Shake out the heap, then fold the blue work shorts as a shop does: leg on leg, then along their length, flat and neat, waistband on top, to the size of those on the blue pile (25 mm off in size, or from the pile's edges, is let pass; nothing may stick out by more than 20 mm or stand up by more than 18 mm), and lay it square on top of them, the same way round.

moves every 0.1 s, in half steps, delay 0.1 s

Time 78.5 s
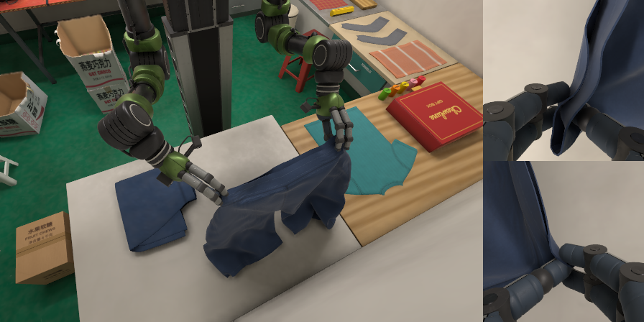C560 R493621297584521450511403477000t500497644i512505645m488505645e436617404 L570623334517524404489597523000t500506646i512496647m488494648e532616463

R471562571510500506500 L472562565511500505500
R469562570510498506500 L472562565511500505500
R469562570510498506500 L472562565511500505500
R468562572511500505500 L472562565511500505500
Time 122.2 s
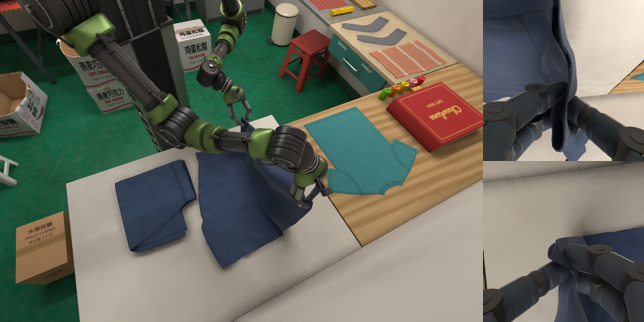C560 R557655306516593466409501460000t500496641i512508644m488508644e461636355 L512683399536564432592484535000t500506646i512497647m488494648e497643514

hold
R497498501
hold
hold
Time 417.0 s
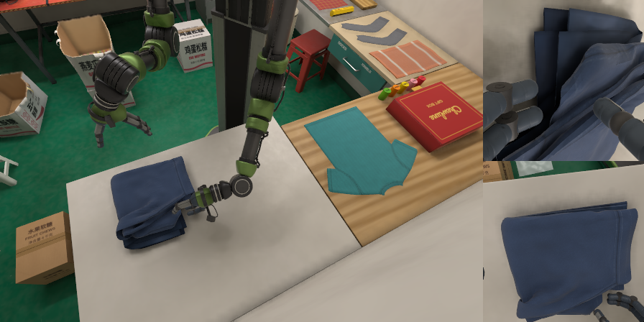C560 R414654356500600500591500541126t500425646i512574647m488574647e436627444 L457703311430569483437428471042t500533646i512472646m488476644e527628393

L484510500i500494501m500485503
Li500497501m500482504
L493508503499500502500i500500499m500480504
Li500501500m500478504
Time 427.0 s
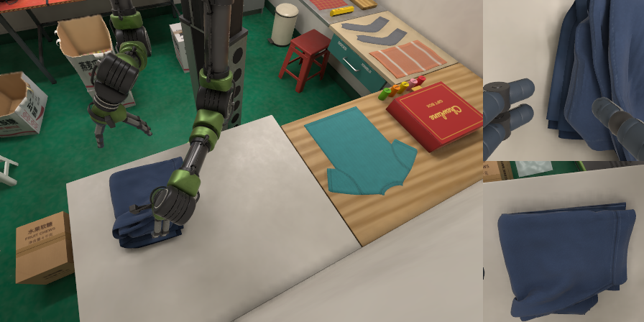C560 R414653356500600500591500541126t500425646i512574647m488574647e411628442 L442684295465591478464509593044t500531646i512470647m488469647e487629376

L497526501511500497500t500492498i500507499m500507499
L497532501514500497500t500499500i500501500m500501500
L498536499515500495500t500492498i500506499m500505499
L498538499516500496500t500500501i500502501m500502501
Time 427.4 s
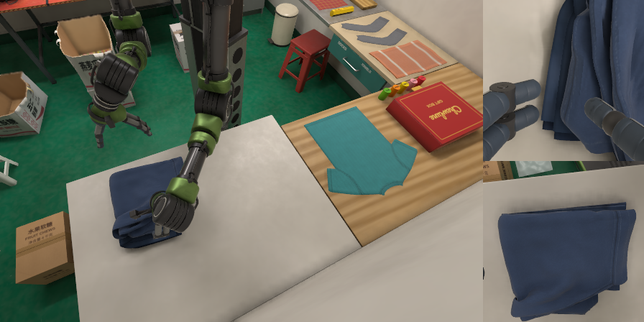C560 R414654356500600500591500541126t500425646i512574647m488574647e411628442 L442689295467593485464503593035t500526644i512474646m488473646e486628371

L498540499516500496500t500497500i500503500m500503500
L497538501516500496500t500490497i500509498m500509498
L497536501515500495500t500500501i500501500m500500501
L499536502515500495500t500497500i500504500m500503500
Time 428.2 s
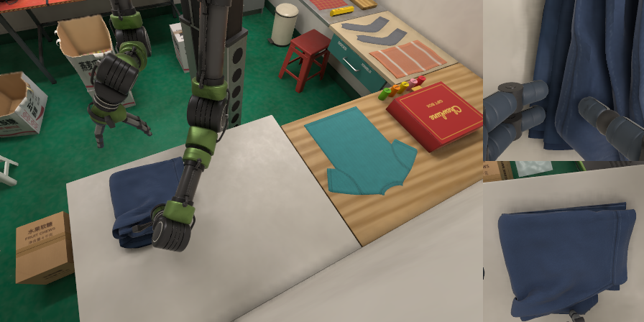C560 R414654356500600500591500541126t500425646i512574647m488574647e411628442 L441702295471596501464488593025t500521645i512479646m488478646e483624358

L500516504t500502501
L499508502
L500504504m500499501
hold
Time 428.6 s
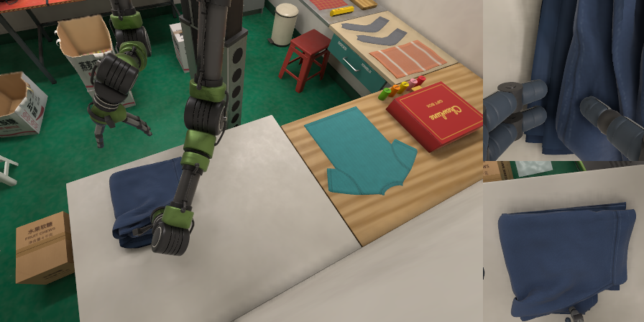C560 R414653356500600500591500541126t500425646i512574647m488574647e411628442 L441704295472596503464487592026t500523646i512478647m488480646e482623356

hold
L500500504497502498500t500498500i500502500m500499501
L499498506490502497500t500496500i500504500m500502501
L499498509490500497500t500496499i500503499m500501500
L498498511492500498500t500490496i500508497m500506498
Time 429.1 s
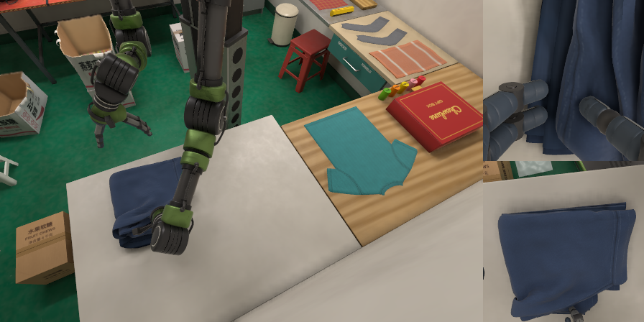C560 R414654356500600500591500541126t500425646i512574647m488574647e411628442 L441704295474597501465490593022t500520646i512481647m488480646e482624358

L499498509t500482493i500514495m500514496
L498496508t500481492i500515495m500515495
L498496508498500499500t500480490i500517494m500517494
L498496508497500498500t500506506i500497504m500498504
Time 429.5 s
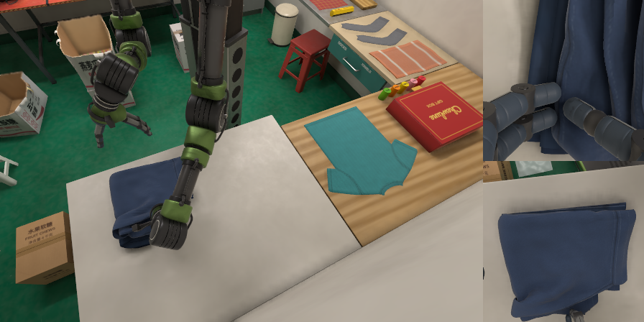C560 R414653356500600500591500541126t500425646i512574647m488574647e411628442 L441704296475597498464492593000t500504639i512494642m488492643e482625361

L498496508t500508506i500494504m500496503
L498496508496500500500t500497499i500504499m500506498
L498496508496500500500t500479488i500517492m500518492
L498496508496500500500t500475485i500521490m500521490
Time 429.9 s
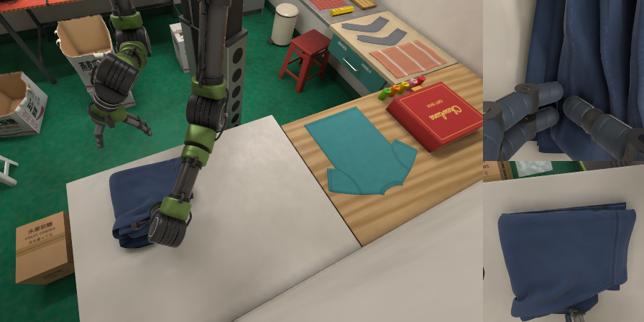C560 R414654356500600500591500541126t500425646i512574647m488574647e411628442 L441703297475597497464494593000t500505642i512494644m488493644e483625363

Lt500482489i500516492m500516492
L500498504498500499500t500483489i500516492m500516492
L501496503
L501494503
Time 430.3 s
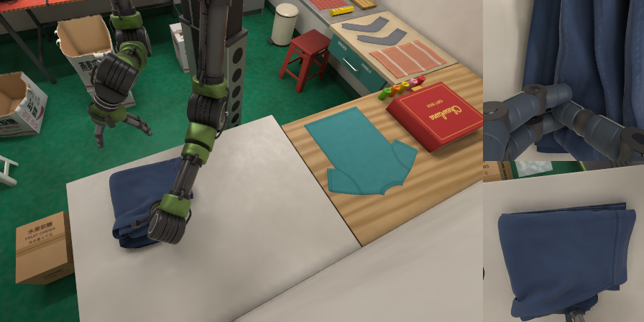C560 R414654356500600500591500541126t500425646i512574647m488574647e411628442 L440703297476597495464496593000t500500639i512498643m488496643e483626364

L501488503
L500484504
L500480504499500502500
L500478504
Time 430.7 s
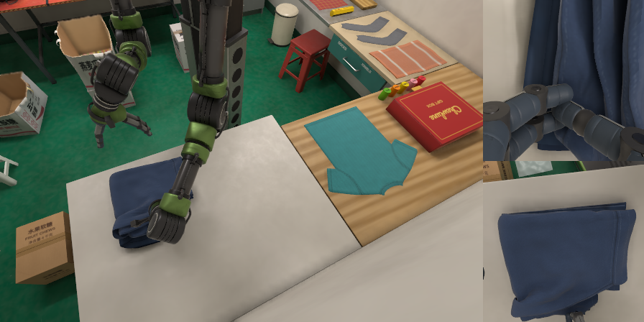C560 R414654356500600500591500541126t500425646i512574647m488574647e411628442 L441701298476597495464496593000t500500639i512499643m488497643e483626365

L500476504
L500476504
L498478503497500501500
L498480503
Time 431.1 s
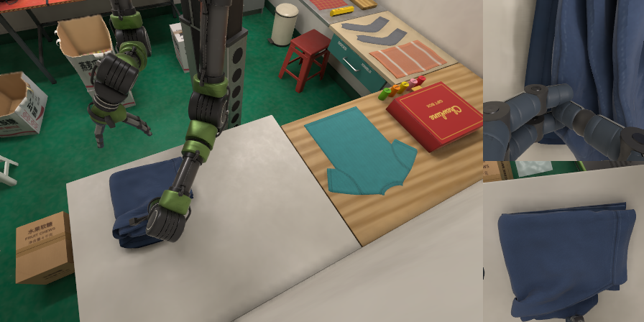C560 R414654356500600500591500541126t500425646i512574647m488574647e411628442 L441698298475597495464496593000t500500639i512499643m488497643e483627366

L498484503
L501486503
L501492503
hold
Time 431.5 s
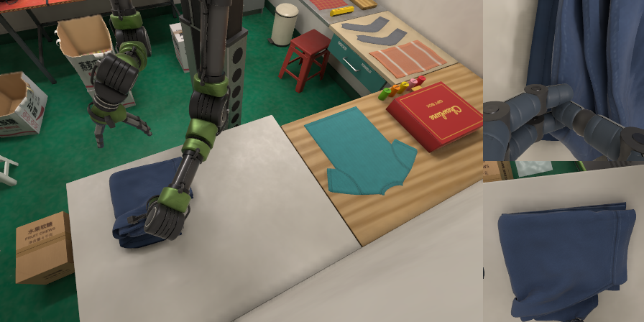C560 R414654356500600500591500541126t500425646i512574647m488574647e411628442 L440695298475597494464497593000t500500639i512499643m488497643e484627367

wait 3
L498498503
hold
hold
L498494503
L498490503497500501500
L496484507496500500500
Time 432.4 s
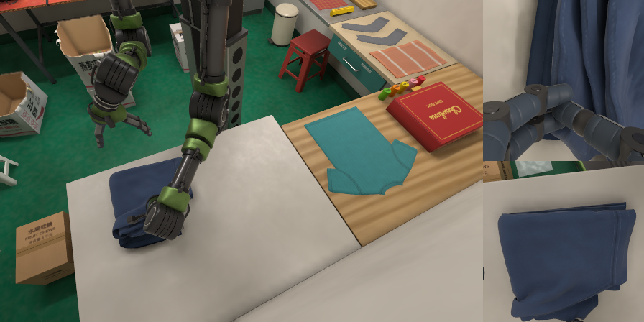C560 R414654356500600500591500541126t500425646i512574647m488574647e411628442 L440695298475597493464497593000t500500639i512499643m488497643e484627368

L495480509494500499500
L495478509492500498500
L493478508492500498500
L496482507492500498500
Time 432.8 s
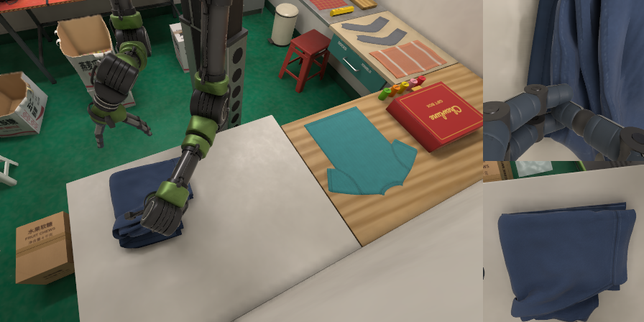C560 R414654356500600500591500541126t500425646i512574647m488574647e411628442 L439692299476597490464501593000t500499639i512499643m488498643e484628371

L496486507i500515492
Lt500509507i500496504m500496504
L498494503t500507507i500497504m500498504
Lt500505505
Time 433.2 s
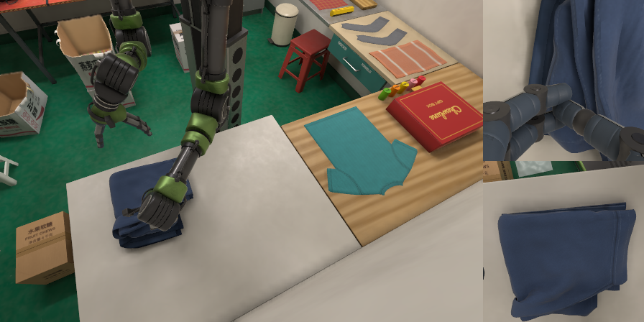C560 R414654356500600500591500541126t500425646i512574647m488574647e411628442 L439690299477596488464503593000t500503643i512496646m488495646e484628372

Lt500496498i500506497m500506497
Lt500492496i500509496m500509496
Lt500497498i500505498m500505498
Lt500500501i500502500m500502500
hold
L502498504498504499500m500501499
L506498506494508499500t500501500i500500499m500501499
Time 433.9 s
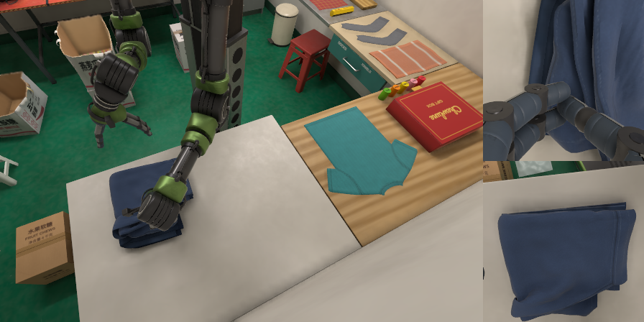C560 R414654356500600500591500541126t500425646i512574647m488574647e411628442 L439690299477596488465503593000t500504645i512496647m488496647e484628372

L510496511490516497500t500502500m500500499
L515496514486522496500i500499500m500499500
L520494517483530494500t500510501i500491500m500491500
L524494519478534494500t500509501i500492500m500493500
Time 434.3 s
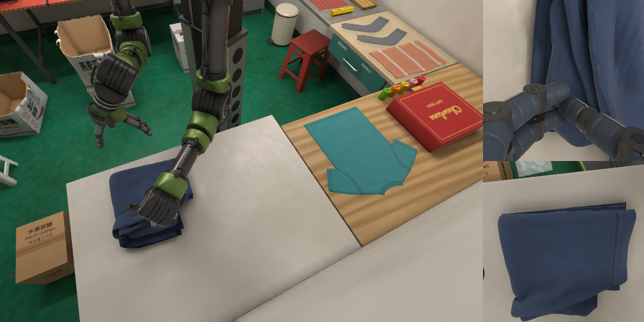C560 R414654356500600500591500541126t500425646i512574647m488574647e411628442 L441690301477596484476511596000t500506645i512495646m488494646e485629375

L525494520476538493500t500509501i500491500m500491500
L526496523476538493500m500495500
L527496521476538493500t500508500i500492500m500492500
L527494521477538491500t500504500i500496500m500496500
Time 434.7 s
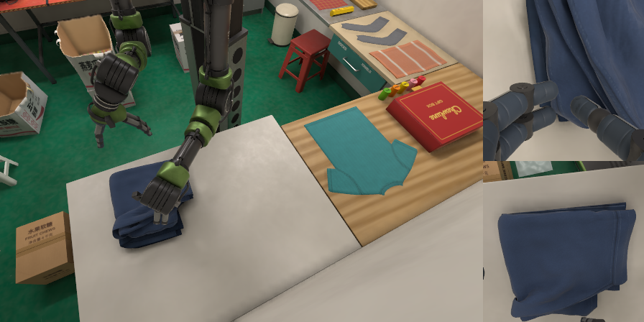C560 R414654356500600500591500541126t500425646i512574647m488574647e411628442 L445689304476594476498525597013t500516646i512486646m488486646e487630382

L527494521477540491500t500508500i500492500m500492500
L527492521477540491500t500502500i500498500m500497500
L525496520476538493500t500506500i500493500m500493500
L524498519477536495500t500502500i500498500m500498500
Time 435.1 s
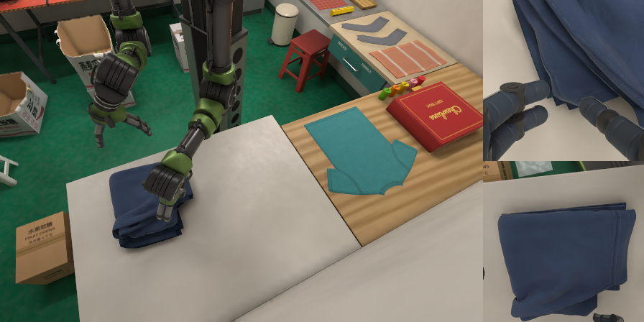C560 R414654356500600500591500541126t500425646i512574647m488574647e411628442 L450688307475592469521537591025t500522646i512480646m488480646e490631390

L520504517477534500500t500506500i500494500m500494500
L515508514477534503500t500501500i500499500m500499500
L513512513478532505500t500505500i500494500m500494500
L512512512477532507500t500501500i500499500m500499500
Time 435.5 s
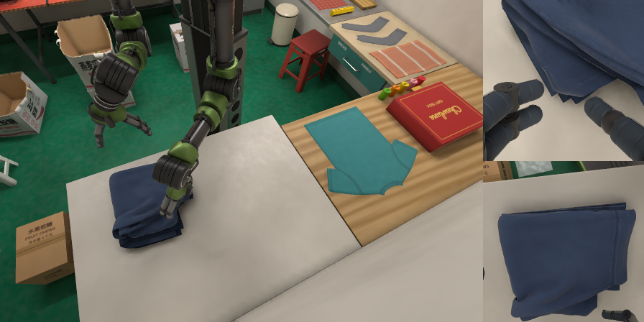C560 R414653356500600500591500541126t500425646i512574647m488574647e411628442 L452689309467587463538548579033t500526646i512476646m488475646e492631397

L512514512477530507500t500505500i500494500m500495500
L511514513477530507500t500501500i500499500m500499500
L511514513477530507500t500505500i500495500m500495500
L509512512477532507500t500501500i500499500m500499500
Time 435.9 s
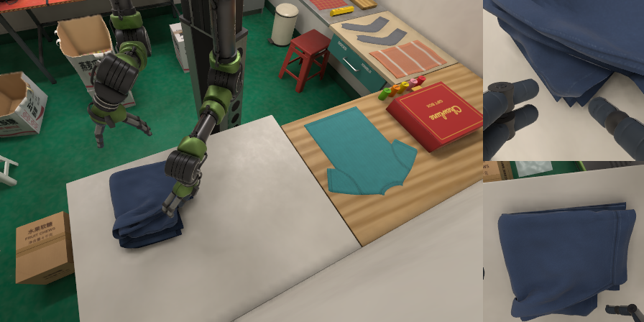C560 R414654356500600500591500541126t500425646i512574647m488574647e411628441 L454692310456580459548559564040t500530646i512472647m488472646e494630405

L511514513477532507500t500505500i500495500m500495500
L510514511477530507500t500501500i500499500m500499500
L508516510481528507500t500504500i500495500m500495500
L501516505483526508500t500501500i500499500m500499500
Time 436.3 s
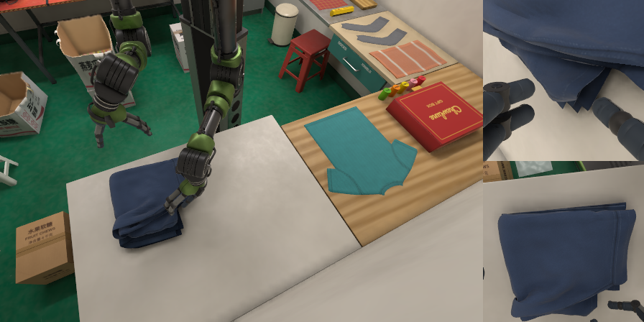C560 R414654356500600500591500541126t500425646i512574647m488574647e411628441 L455694312446573458556569547047t500533646i512468647m488469646e495629410

L496516502489522507500t500504500i500496500m500496500
L493516500491518506500
L491514499496514507500
L493510500497512505500
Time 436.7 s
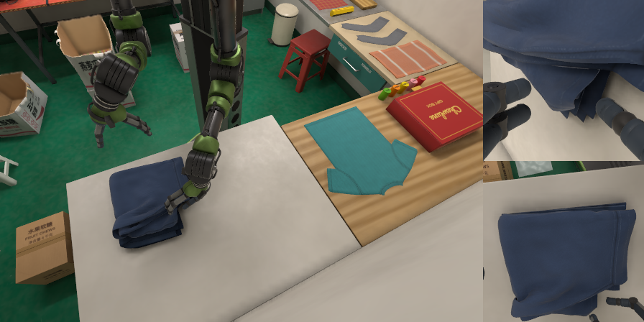C560 R414654356500600500591500541126t500425646i512574647m488574647e411628441 L454697312438568461558573536054t500536646i512465647m488465646e494629411

L495506501
hold
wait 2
L499500497
L499500490
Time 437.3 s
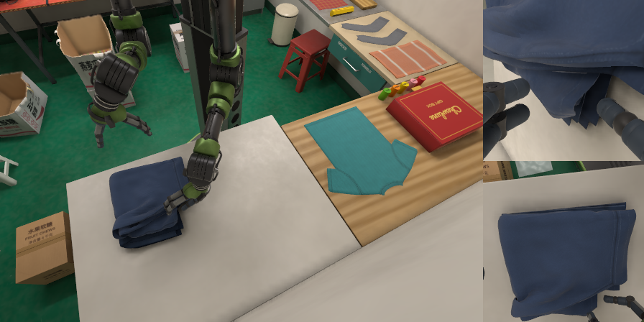C560 R414653356500600500591500541126t500425646i512574647m488574647e411628441 L453698312436567463558574534054t500536646i512465647m488465646e494629410

L498502485
L495504481
L494504482
L490506485
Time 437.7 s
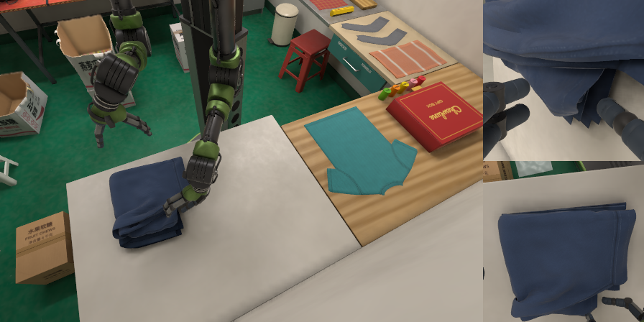C560 R414654356500600500591500541126t500425646i512574647m488574647e411628441 L453698309436567463558574534054t500536646i512465647m488465646e493630407

L487504490
L485504491
L482502491
L479502492
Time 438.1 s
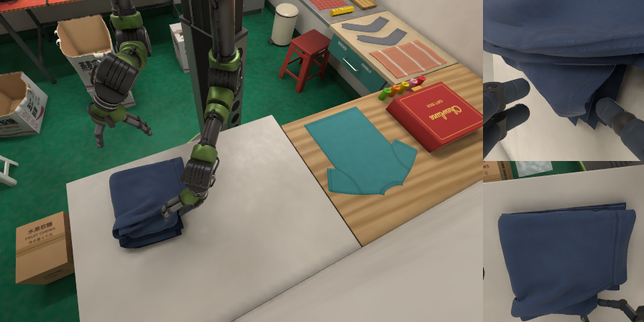C560 R414653356500600500591500541126t500425646i512574647m488574647e411628441 L451699307436567463558574534053t500535645i512465647m488465646e493630404

L476500493t500502500
L476500493
L479500492t500503500
L481498493
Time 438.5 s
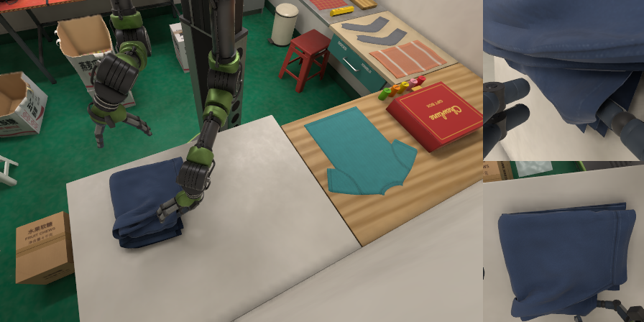C560 R414654356500600500591500541126t500425646i512574647m488574647e411628441 L447699305436567463558574534053t500535645i512465647m488465646e493631401

Lt500503500
L493500500t500503500
hold
Lt500503501
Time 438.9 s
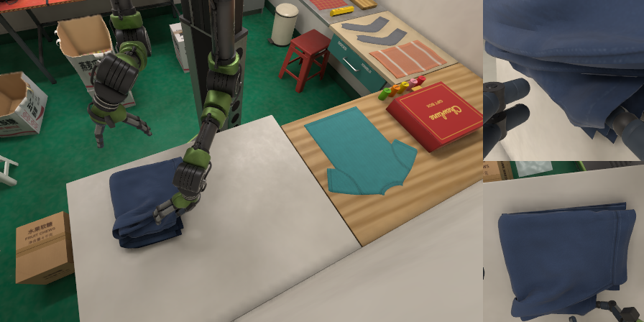C560 R414653356500600500591500541126t500425646i512574647m488574647e411628441 L445699304436567463558574534054t500536645i512465647m488465646e493631400

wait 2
L496500500
L493500496
L494500491
L496500488
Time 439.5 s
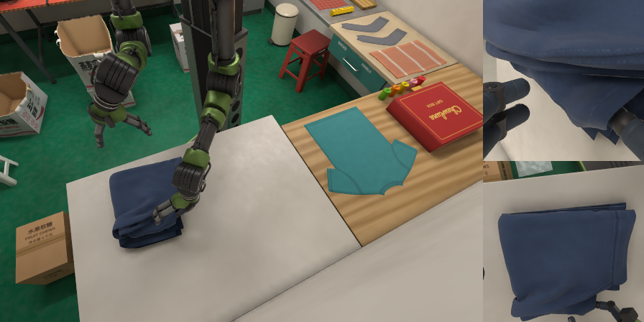C560 R414654356500600500591500541126t500425646i512574647m488574647e411628441 L445699303436567463558574534054t500536645i512465647m488465646e493631399

L499498486
L503498483
L508496484t500503500
L510496483
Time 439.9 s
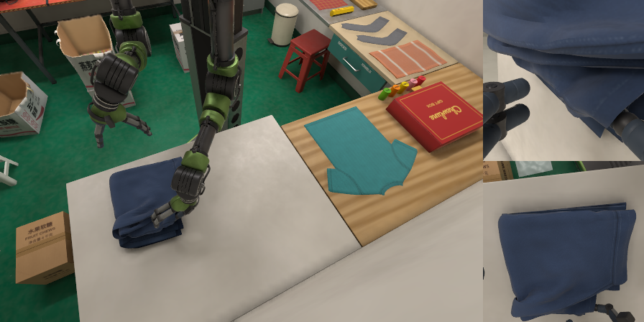C560 R414654356500600500591500541126t500425646i512574647m488574647e411628441 L445699300436567463558574534054t500537646i512465647m488465646e492631397

L512492484
L514492485
L513490487
L512492491t500498500
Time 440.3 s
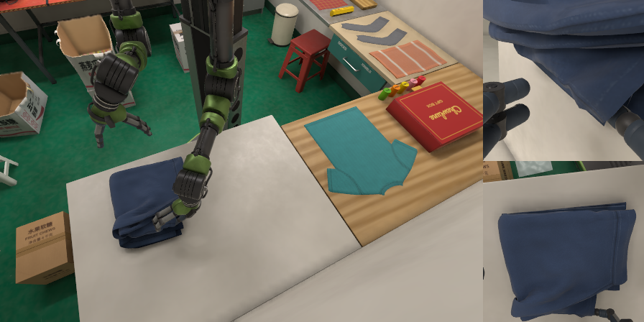C560 R414654356500600500591500541126t500425646i512574647m488574647e411628442 L447698298436567463558574534057t500539646i512465647m488465646e491631395

L509494494
Lt500497500
hold
Lt500498500
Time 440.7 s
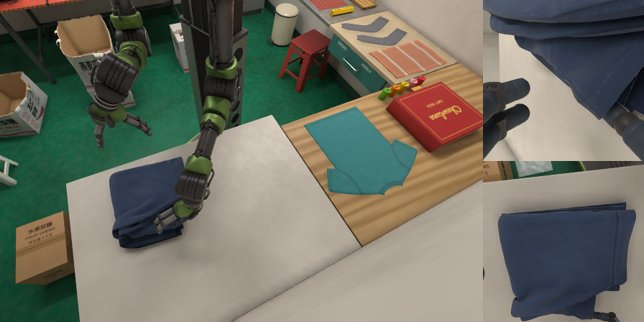C560 R414654356500600500591500541126t500425646i512574647m488574647e411628442 L448697296436567463558574534054t500536646i512465647m488465646e491631395

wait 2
L497500505i500501500m500501500
L496504507501500498500t500497500i500503500m500503500
L494508510503500495500t500494499i500504500m500504500
L493512512t500497500i500503500m500503500
L493510512502500492500t500495499i500504499m500504499
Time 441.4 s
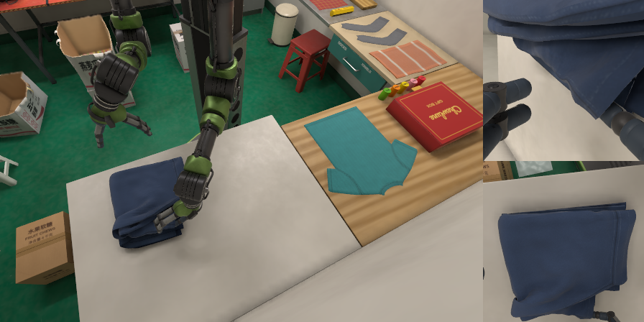C560 R414654356500600500591500541126t500425646i512574647m488574647e411628442 L448698297437568463559573535048t500532645i512467647m488468646e491631394

L494510510503500490500t500488497i500510498m500510498
L495506509505500489500t500496500i500505500m500504500
L497506505506500490500t500497501i500504501m500503501
L500504504506500490500t500502501i500499501m500499501
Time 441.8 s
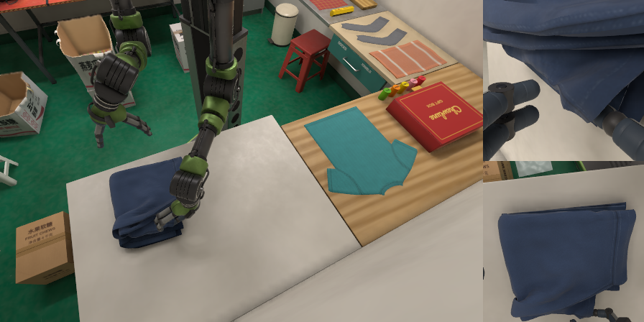C560 R414653356500600500591500541126t500425646i512574647m488574647e411628442 L447700299441572465563569536034t500525644i512474646m488474646e491631393

L501504503506500490500t500494499i500504499m500504499
L502504504505500491500t500498500i500503500m500503500
L504504505504500493500t500497501i500504501m500504501
L504504505t500497501i500503501m500503501
